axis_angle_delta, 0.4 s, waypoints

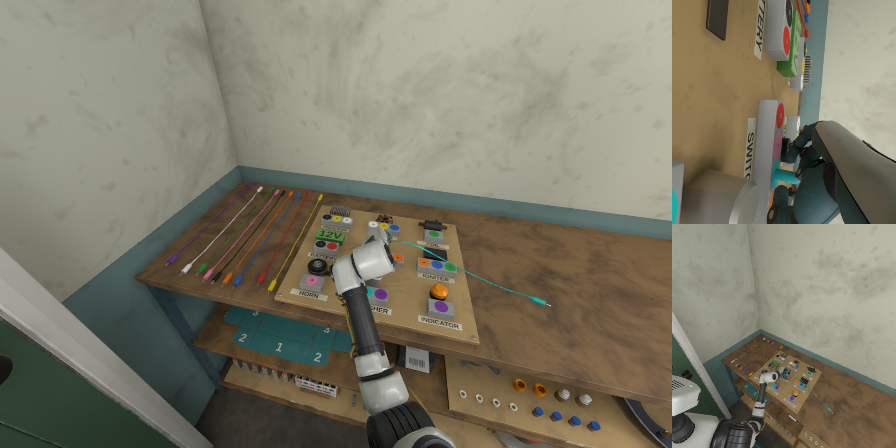R 585 -333 30, 16 -73 -67, 98 18 4, 15, tips 16 26 106, 18 69 107, 7 43 71, -10 41 61, -21 39 57. Base. Head -16 34. Camera 109 -28 559, 76 -23 -61, -28 -96 2

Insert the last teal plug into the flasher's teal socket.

position: -0.7 3.2 10.7; gripper: 2.6; thumb: 0.0 -0.8 0.0; index: -0.1 0.7 0.0; middle: 0.0 0.0 0.4; ring: 0.0 -0.1 0.5; little: 0.0 0.0 0.2
base: 0.0 0.0 0.0
